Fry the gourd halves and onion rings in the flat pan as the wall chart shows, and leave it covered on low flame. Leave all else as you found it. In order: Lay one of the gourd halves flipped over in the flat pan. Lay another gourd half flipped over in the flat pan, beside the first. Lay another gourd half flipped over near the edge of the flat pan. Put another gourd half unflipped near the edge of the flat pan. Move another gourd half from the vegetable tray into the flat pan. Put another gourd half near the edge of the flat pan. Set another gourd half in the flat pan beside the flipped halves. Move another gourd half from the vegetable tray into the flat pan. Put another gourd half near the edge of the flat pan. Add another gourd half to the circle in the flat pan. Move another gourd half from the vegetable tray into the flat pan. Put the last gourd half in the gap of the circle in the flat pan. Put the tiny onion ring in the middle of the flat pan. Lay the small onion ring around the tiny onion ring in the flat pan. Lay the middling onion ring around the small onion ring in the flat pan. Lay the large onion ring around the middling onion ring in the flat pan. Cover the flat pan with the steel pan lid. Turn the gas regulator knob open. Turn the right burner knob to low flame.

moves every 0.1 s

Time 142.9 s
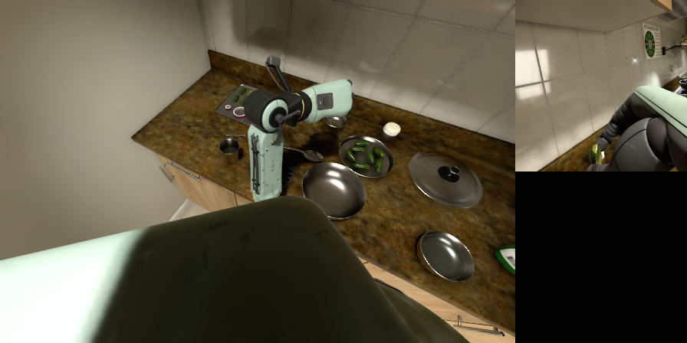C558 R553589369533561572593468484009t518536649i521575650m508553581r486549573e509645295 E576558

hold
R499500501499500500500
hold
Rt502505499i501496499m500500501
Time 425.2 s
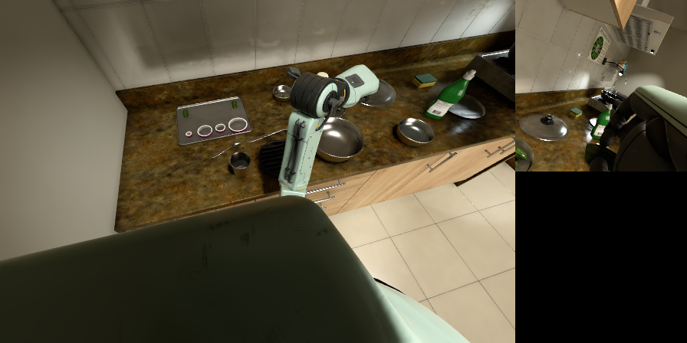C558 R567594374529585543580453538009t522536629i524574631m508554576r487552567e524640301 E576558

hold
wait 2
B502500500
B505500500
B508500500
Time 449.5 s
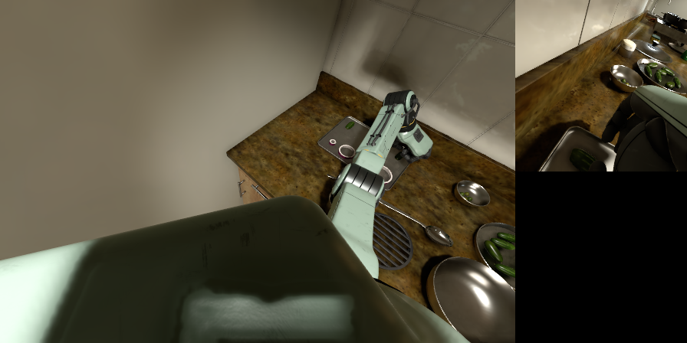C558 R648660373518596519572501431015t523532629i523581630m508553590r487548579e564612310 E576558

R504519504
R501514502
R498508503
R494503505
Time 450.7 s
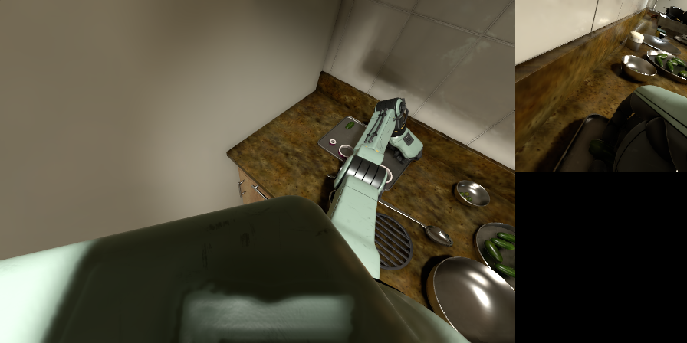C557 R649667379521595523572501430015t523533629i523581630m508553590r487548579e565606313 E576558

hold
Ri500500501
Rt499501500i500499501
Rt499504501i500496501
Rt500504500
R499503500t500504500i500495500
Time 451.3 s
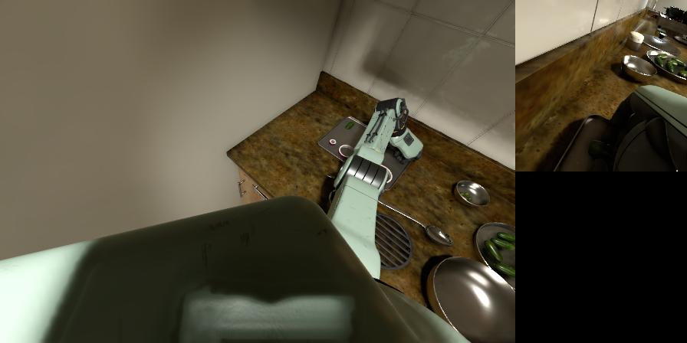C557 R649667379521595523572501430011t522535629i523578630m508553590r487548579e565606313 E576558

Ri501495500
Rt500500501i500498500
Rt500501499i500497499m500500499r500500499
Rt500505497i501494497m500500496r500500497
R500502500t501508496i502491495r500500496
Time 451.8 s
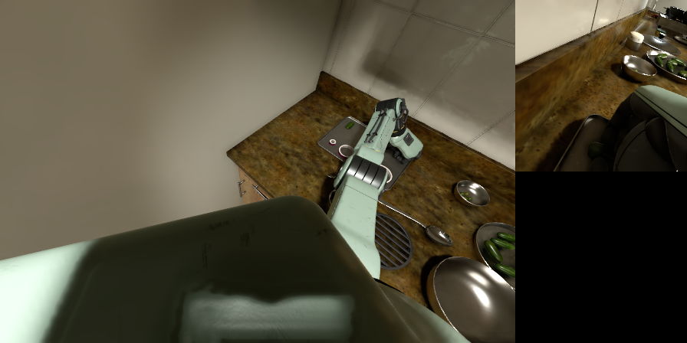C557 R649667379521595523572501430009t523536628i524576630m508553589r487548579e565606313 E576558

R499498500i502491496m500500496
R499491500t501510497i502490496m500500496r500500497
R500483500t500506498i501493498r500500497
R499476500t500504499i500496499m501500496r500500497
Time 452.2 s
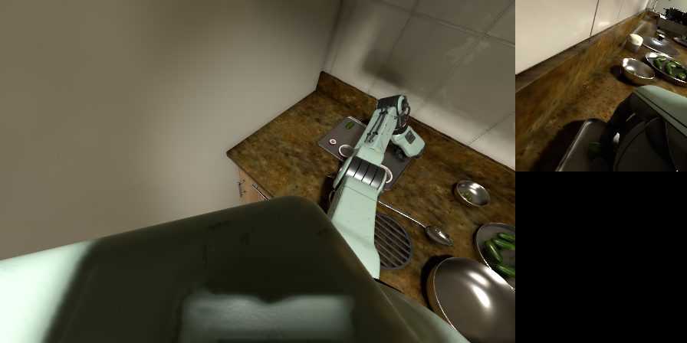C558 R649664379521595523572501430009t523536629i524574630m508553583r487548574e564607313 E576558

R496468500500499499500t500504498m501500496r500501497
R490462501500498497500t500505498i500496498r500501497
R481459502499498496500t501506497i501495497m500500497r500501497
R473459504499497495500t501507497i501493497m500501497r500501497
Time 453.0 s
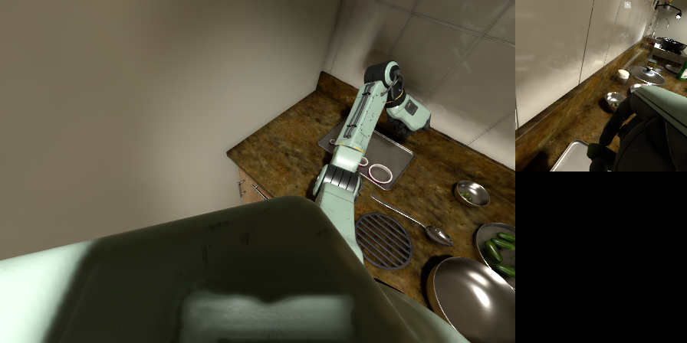C558 R631629381531592523577490437009t523536629i525574630m509554576r487552567e552616314 E576558

R468458503499496494500
R467458503499496494500
R467458503499496493500
R468458503499496493500
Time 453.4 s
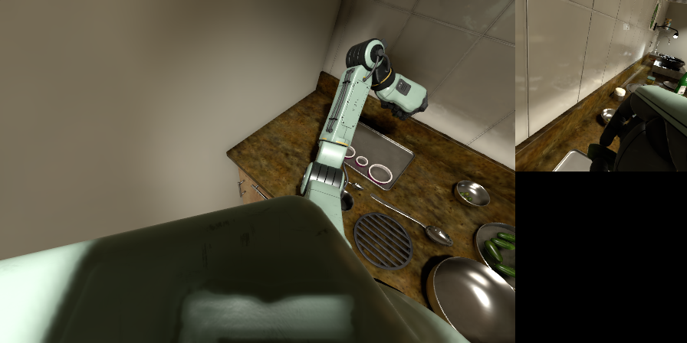C558 R617611382539589525579481442009t522536629i524574631m509554576r487552567e544617317 E576558

R468458502500496494500
R468459502500496494500
R471463501499496495500
R476469501499497496500
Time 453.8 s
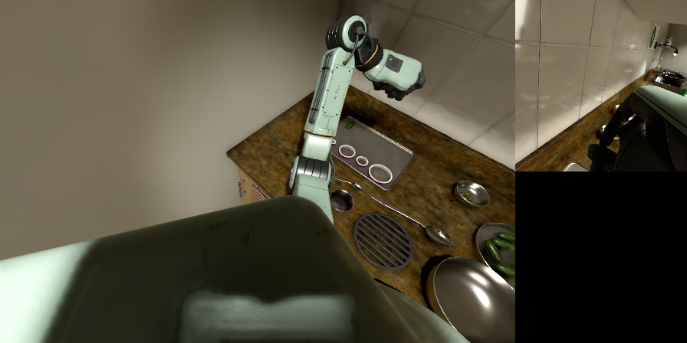C558 R604593383545585527581474447009t522536629i524574631m509554576r487552567e536614321 E576558

R486482501
R496494500500500499500t502510496i502491496
Rt502509496i502492496
Rt501505497i501495498
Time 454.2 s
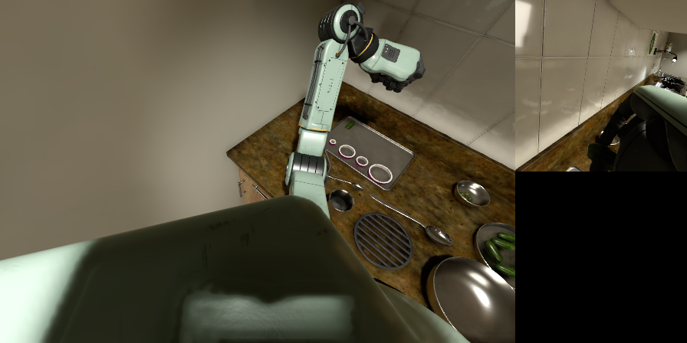C558 R600588383547584527581472448009t523536629i524574631m509554576r487552567e534613323 E576558

hold
B500500497
B499500492
B498500485
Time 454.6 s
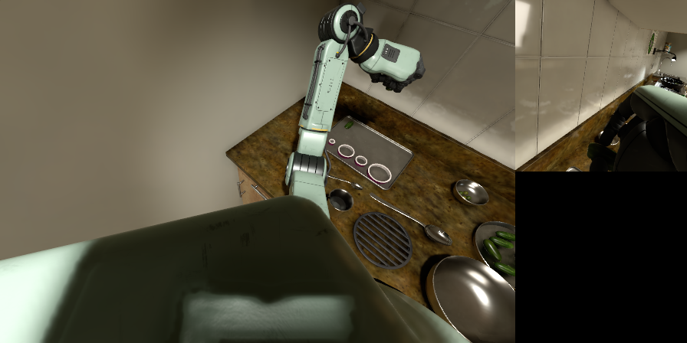C558 R600588383547584527581472448009t523536629i524575631m509554576r487552567e534613322 E576558

B497500479
B497500473
R501500499 B496500467
B495500462
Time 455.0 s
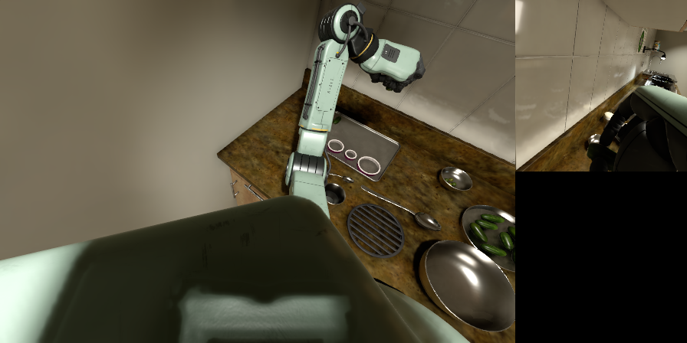C558 R600588383547584527581472448009t523536629i524575631m509554576r487552567e534613322 E576558

B495500457
B495500452
B494500448
R501500499 B493500444
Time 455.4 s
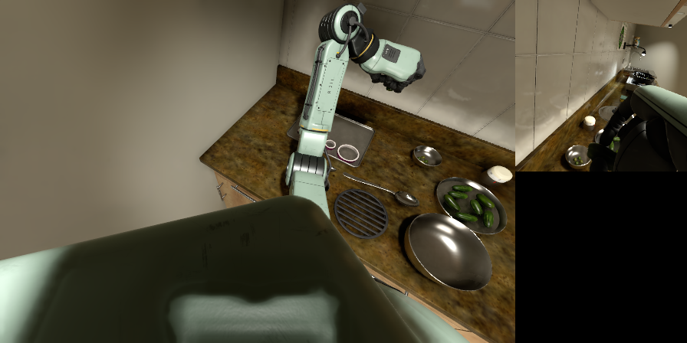C558 R600588383547584527581472448009t523536629i524575631m509554576r487552567e534613322 E576558

B493500441
B492500437
B492500435
B492501433
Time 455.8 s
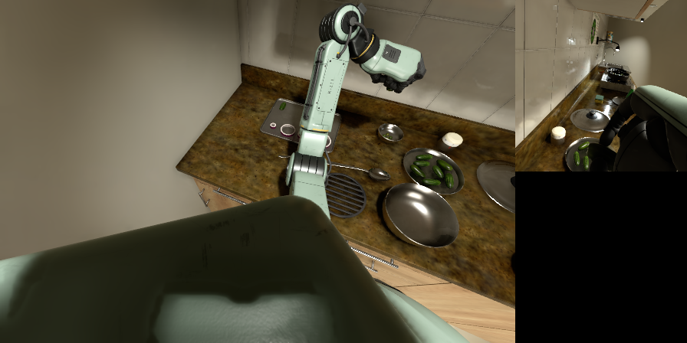C558 R601588383547584527581472448009t523536629i524575631m509554576r487552567e536613321 E576558

B492501432
B492501432
B492501432
B491501433
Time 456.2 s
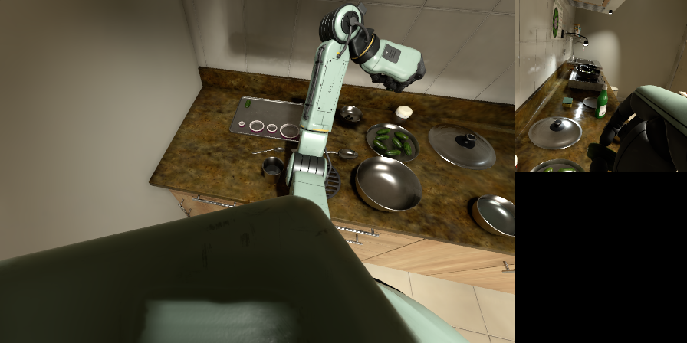C558 R601588383547584527581472448009t523536629i524575631m509554576r487552567e534613322 E576558

B491501434
B492501435
B493501437
B493501440
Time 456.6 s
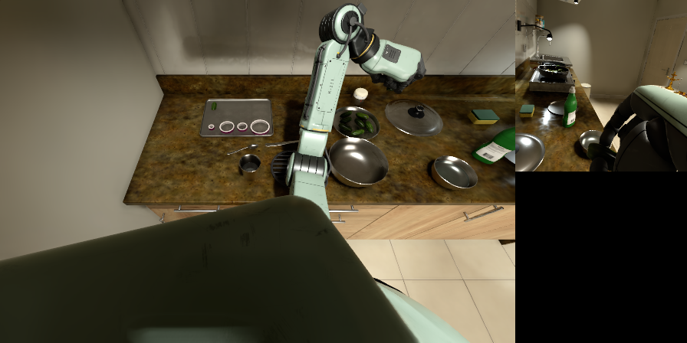C558 R601588383547584527581472448009t523536629i524575631m509554576r487552567e534613322 E576558

B493501444
B494500447
B494500451
B495500455
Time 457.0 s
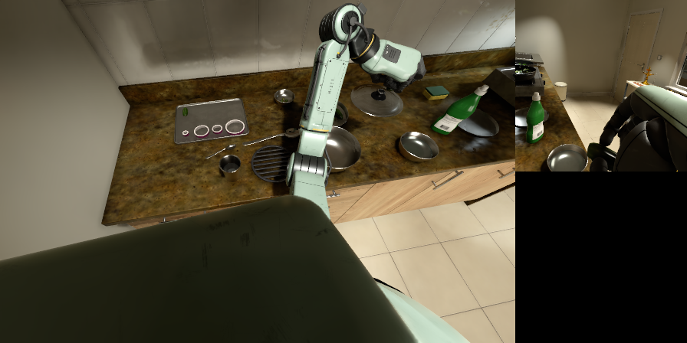C558 R601588383547584528581472448009t523536629i524575631m509554576r487552567e534613322 E576558

B495500460
B496500466
R499500500 B497500472
B498500478
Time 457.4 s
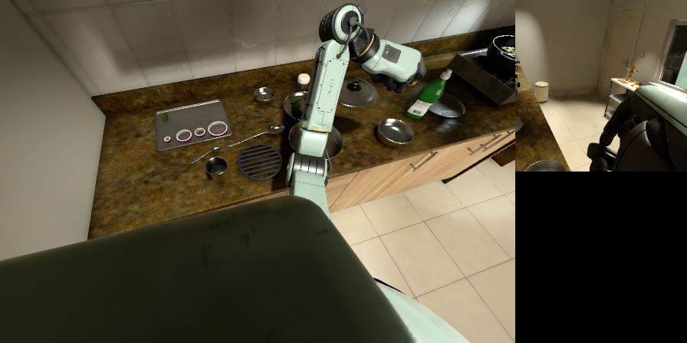C558 R601588383547584528581472448009t523536629i524575631m509554576r487552567e535613322 E576558

R499500501 B498500484
B499500490
B499500495
hold
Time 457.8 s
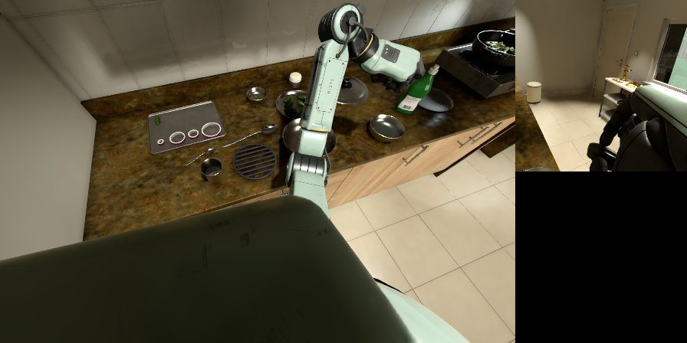C558 R600588383547584527581472448009t523536629i524575631m509554576r487552567e534613322 E576558

hold
hold
hold
B503500500
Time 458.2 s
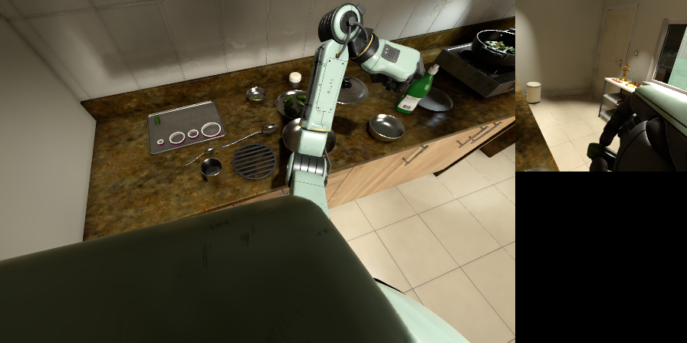C558 R600588383547584527581472448009t523536629i524575631m509554576r487552567e534613322 E576558

B506500500
B509500501
B512500501
B515500501
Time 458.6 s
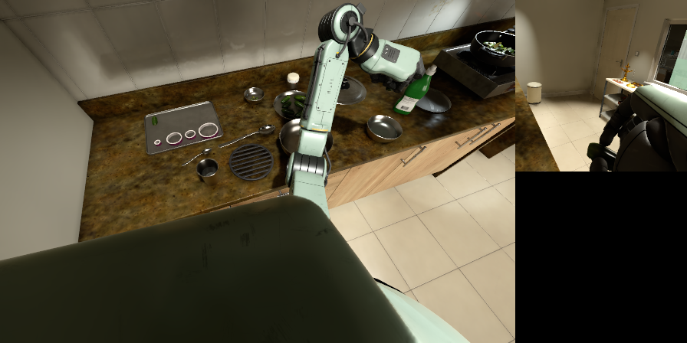C558 R600588383547584527581472448009t523536629i524575631m509554576r487552567e533613322 E576558

B518500501
Rt501505498 B521500501
B524500501
B526500501
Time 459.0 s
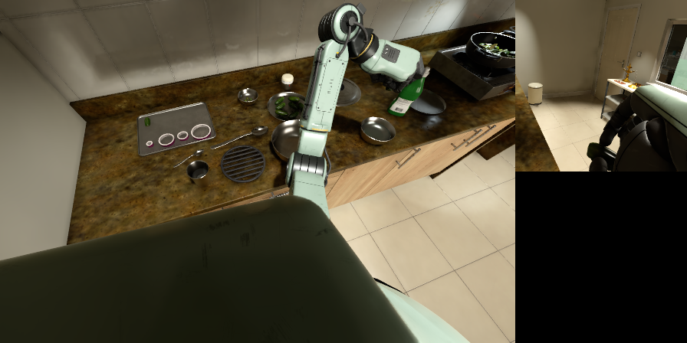C558 R600588383547584527581472448009t523536629i524575631m509554576r487552567e532613322 E576558

B529500502
B532500502
B535500503
B537500503
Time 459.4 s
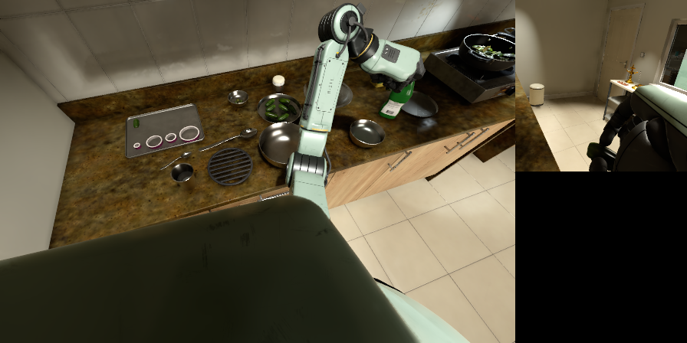C558 R600588383547584527581472448009t523536629i524575631m509554576r487552567e532613322 E576558

B540500503
B542500503
B544500504
B547500504
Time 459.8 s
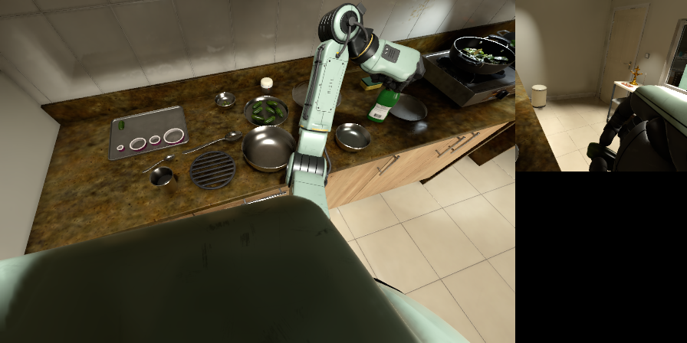C558 R600588383547584527581472448009t523536629i524574631m509554576r487552567e532613322 E576558

B549500504
B551500504
B553500504
B555500505
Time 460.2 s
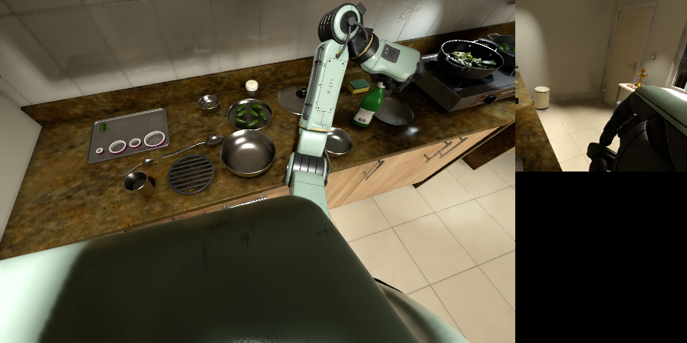C558 R600588383547584527581472448009t523536629i524575631m509554576r487552567e531613322 E576558

B557500505
B558500505
B559500505
B561500505
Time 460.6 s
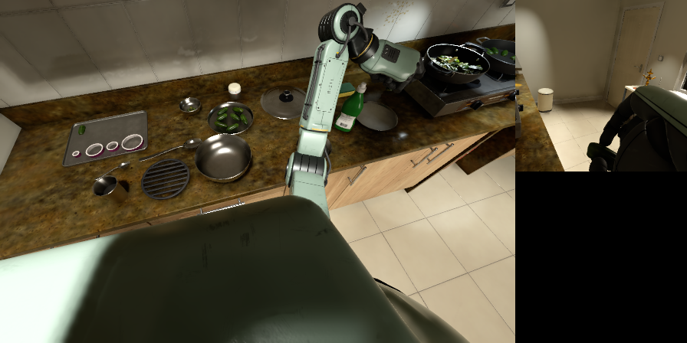C558 R600588383547584527581472448009t523536629i524575631m509554576r487552567e531613322 E576558

B563500505
B564501505
B565501505
B566500504
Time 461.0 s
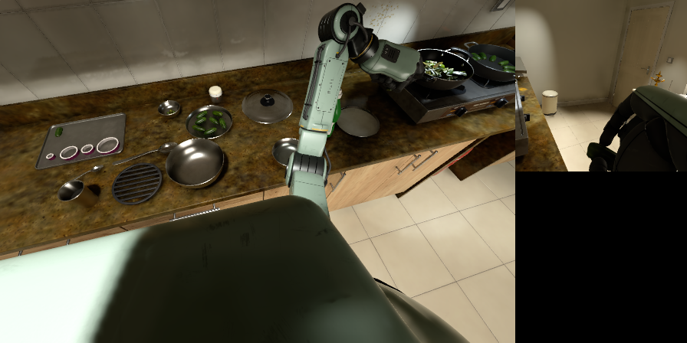C558 R600588383547584527581472448009t523536629i524574631m509554576r487552567e530613322 E576558

B566500504
B567501505
B567501506
B567500504
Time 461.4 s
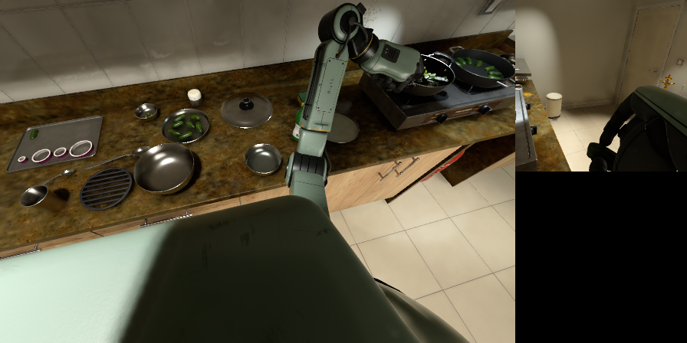C558 R600588383547584527581472448009t523536629i524575631m509554576r487552567e534613323 E576558

B568500504
B568500505
B568501506
B568501506
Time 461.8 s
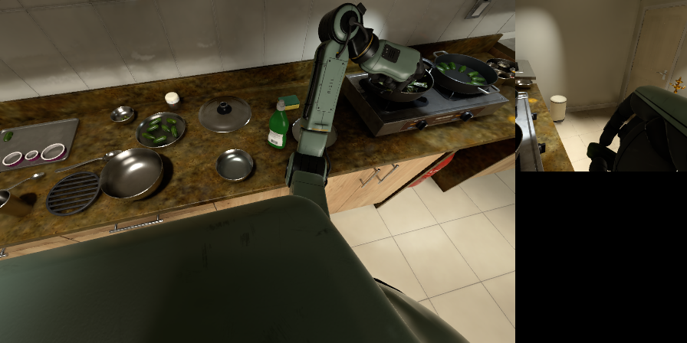C557 R600588383547584527581472448009t523536629i524574631m509554576r487552567e530613321 E576558

B568500504
B567500503
B567500505
B566500506
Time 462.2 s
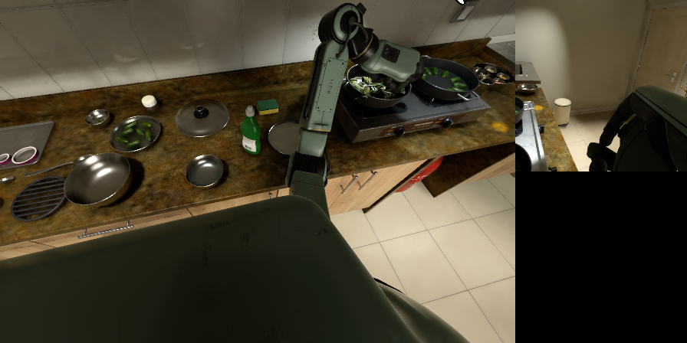C557 R600588383547584527581472448009t523536629i524575631m509554576r487552567e530613322 E576558

B565500505
B564500506
B563501505
B562501505
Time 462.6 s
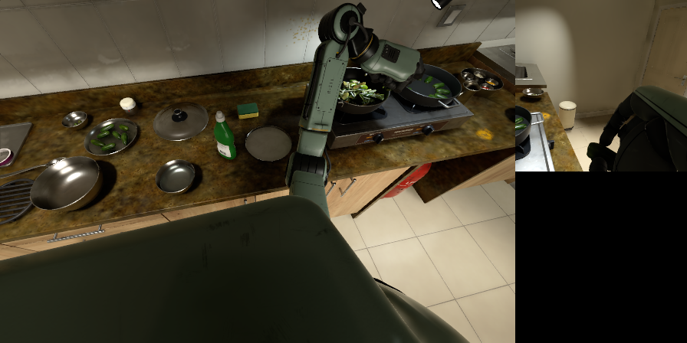C558 R600588383547584527581472448009t523536629i524575631m509554576r487552567e534613323 E576558

B560500503
B558500503
B556500505
B555500505
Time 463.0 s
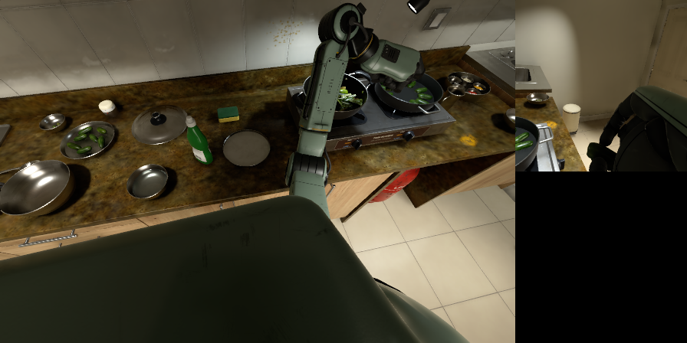C558 R600588383547584527581472448009t523536629i524575631m509554576r487552567e531613322 E576558

B554500504
B552500504
B550500504
B547500504
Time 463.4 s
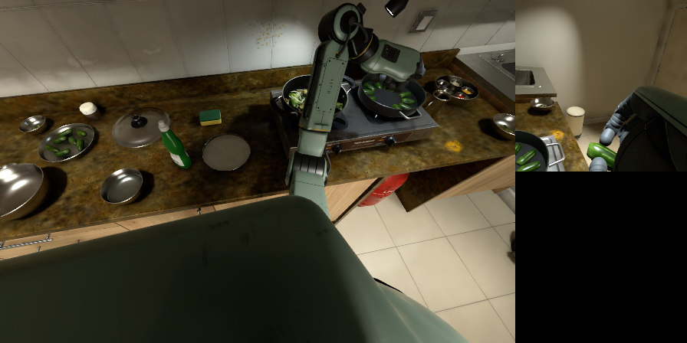C558 R600588383547584527581472448009t523536629i524575631m509554576r487552567e533613322 E576558

B545501504
B543501504
B541500502
Rt500504499i500494497 B538500501
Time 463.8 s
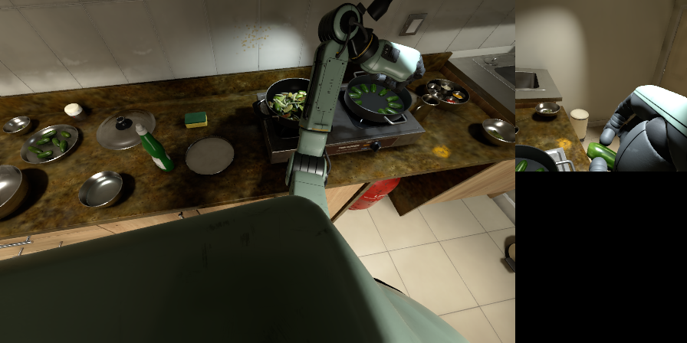C558 R600588383547584527581472448009t523536629i524574631m509554576r487552567e532613322 E576558

B535500502
B533500503
B530500502
B527500502
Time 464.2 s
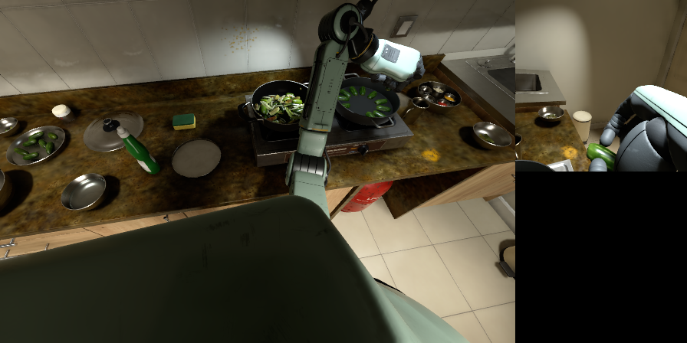C558 R600588383547584527581472448010t523535630i524574631m509554576r487552567e532613322 E576558

B524500502
B522500502
B519500502
B516500501
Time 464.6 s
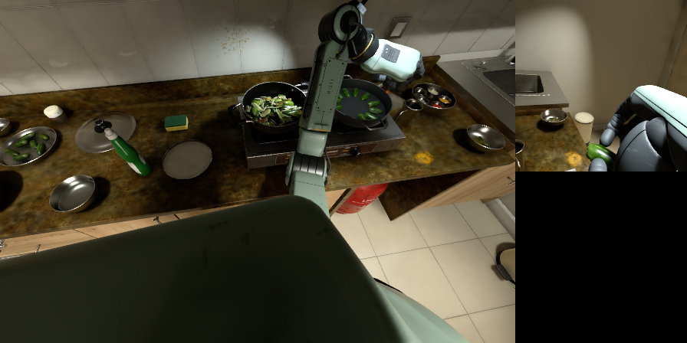C558 R600588383547584527581472448010t523535630i524574631m509554576r487552567e533613322 E576558

B512500501
B509500501
B507500501
hold
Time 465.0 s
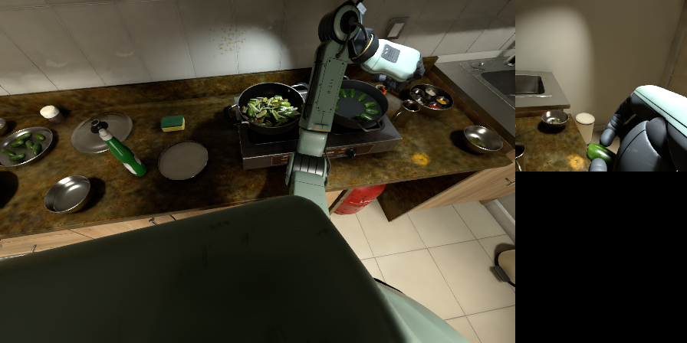C558 R600588383547584527581472448010t523535630i524574631m509554576r487552567e534613322 E576558

hold
hold
hold
hold
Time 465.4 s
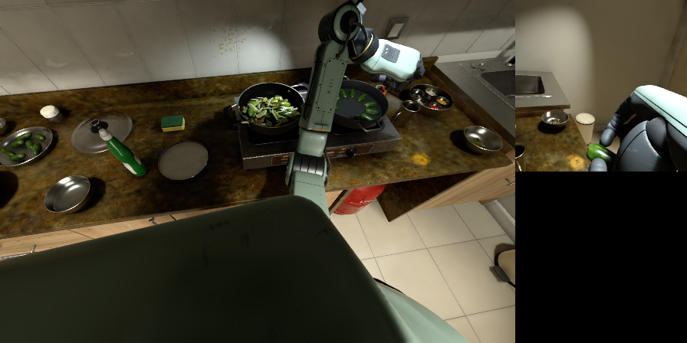C558 R600588383547584527581472448010t523535630i524574631m509554576r487552567e534613323 E576558

hold
R497517506495496502500t500506498i501496498
R492535512489491505500
R487546518486489507500
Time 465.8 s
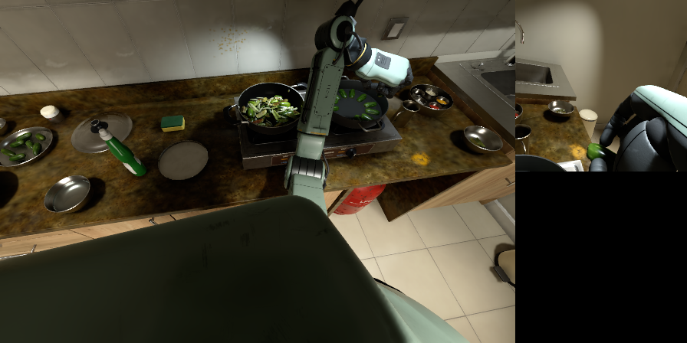C557 R598598387540589522586471458010t523535630i524574631m509554576r487552567e533615321 E576558

R485549521484488510500t500507497i501495497
R484549524483490512500t500506497
R484544525484493512500t501508497i501493497
R489540517488495511500t501509496i501492497
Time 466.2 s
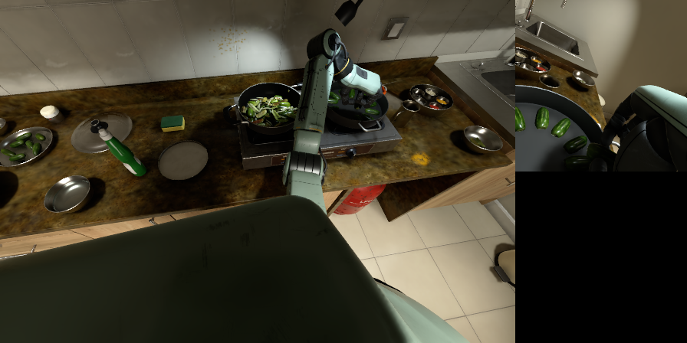C558 R590620396523597502595478477009t523535630i524574630m509554576r487552567e532613323 E576558

R496537507493498509500t501510495i501492496
R501529501497500506500t501511495i502491496
R501521500499500503500i502490495
R501516500t500510496i501492496
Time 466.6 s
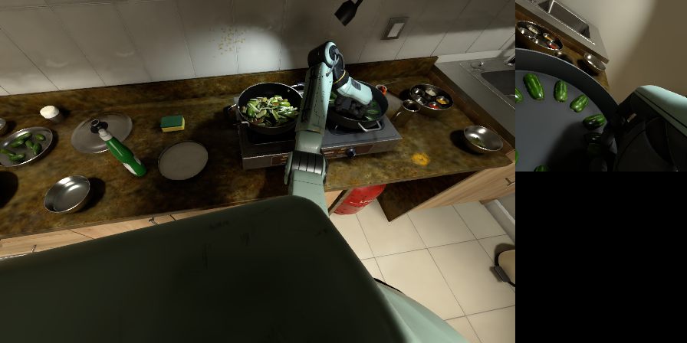C557 R589632397516599497596484478009t523536629i524574631m509554576r487552567e533612323 E576558

R500512500t500506497i500495497
R500506499t500505498i500496498
Ri501496498
Ri501495498
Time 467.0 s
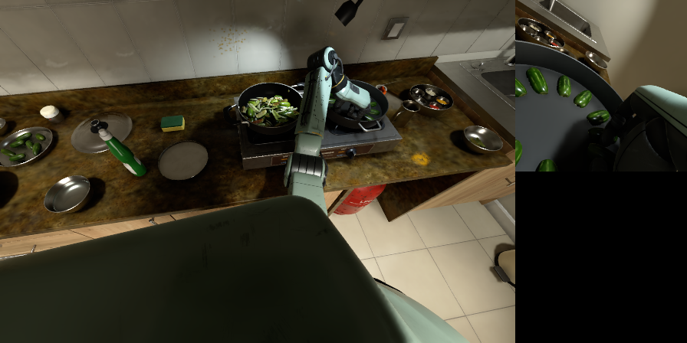C558 R590634397516599498596484478009t523536629i524574630m509554576r487552567e533614322 E576558

Rt501507497
Rt501506497
Rt500502499i500498499
Rt500499500i500501500
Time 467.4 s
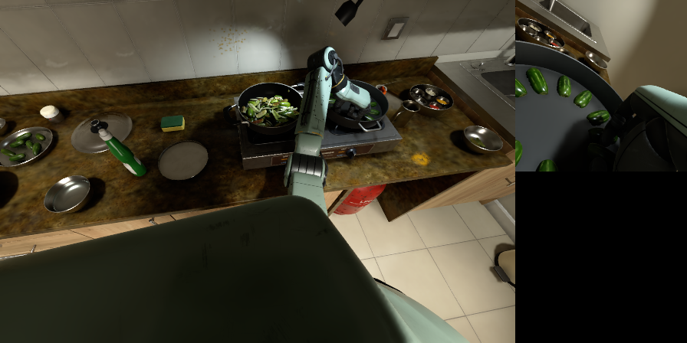C558 R590634397516599498596484478009t523536629i524574631m509554576r487552567e533614322 E576558

R500500500
Rt500499500i500501500
Rt500498500i500502500
Rt500496500i500503500
Rt500496500i500504500
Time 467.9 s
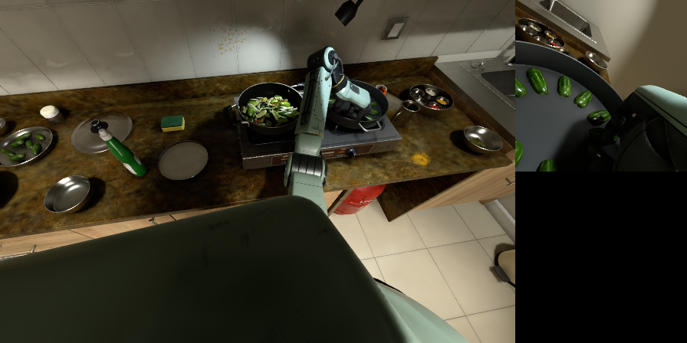C558 R590634397516599498596484478013t523534629i524576631m509554576r487552567e533614322 E576558

hold
Rt500499500
R500499500
R500493500
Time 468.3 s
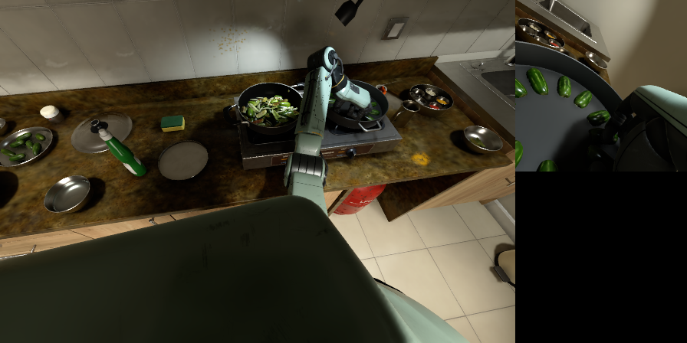C558 R590634397516599498596484478016t523531629i524579631m509554576r487552567e533614322 E576558

R500486500i499501500m500499502r500499502
R500478499501500499500t499501500m500499507r500498506
R500472498503500497500m500498509r500497508
R508467496507503495500i500501500m499499509r500498508
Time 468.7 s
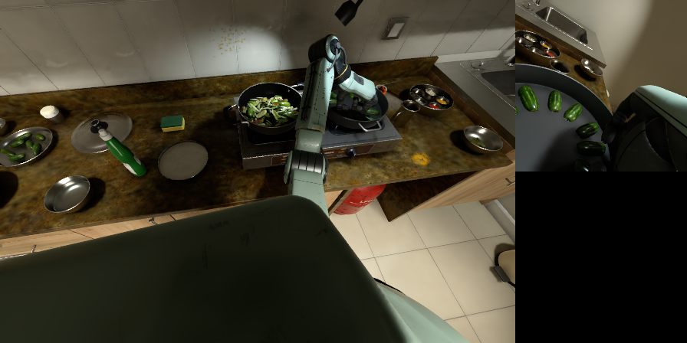C558 R590624396519598501596482477015t522532629i523580631m508552583r487549574e533612323 E576558

R518465493510506494500m499500507r500499506
R531468488514510494500r500500504
R540474485517513494500
R543476484519513495500m500500501
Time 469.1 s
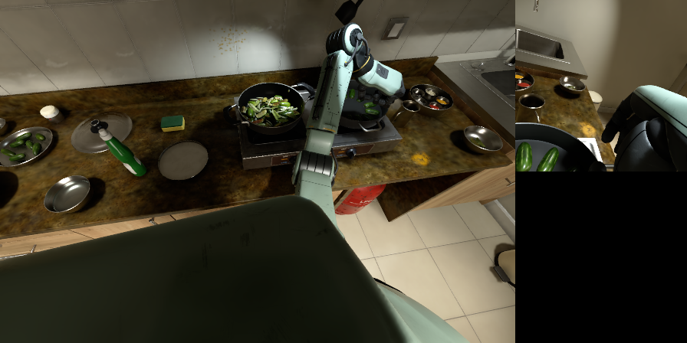C558 R605610392529594519589481458016t522532629i523581631m508552589r487549579e538612322 E576558

R541476485518513495500r500500501
R536478486516512495500
R529482489513510496500
R517490494508506498500
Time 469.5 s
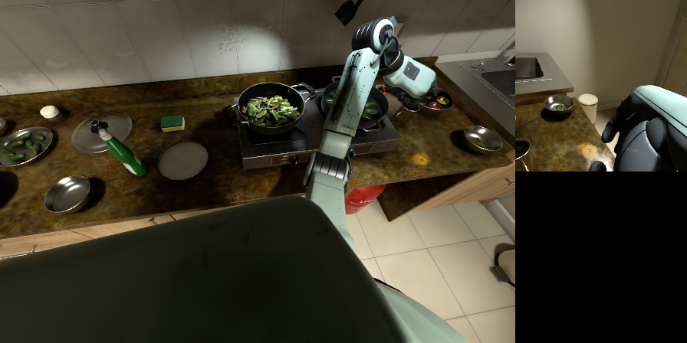C558 R620601387538586534580488441015t522532629i523581631m508552589r487549580e546611320 E576558

R505496498
hold
hold
hold
